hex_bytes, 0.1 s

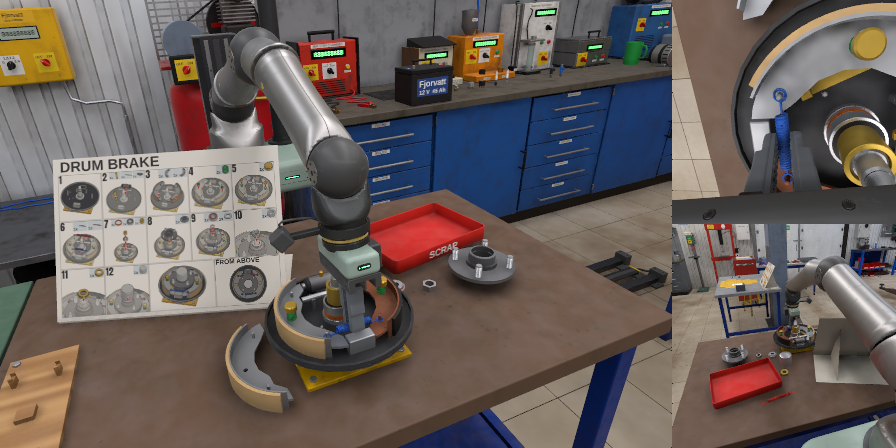R 3 402 499, 5 99 -11, -37 12 92, 11. Camera 487, -3 44 90, 100 6 0

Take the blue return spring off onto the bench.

8007FB7D4800800800FFF
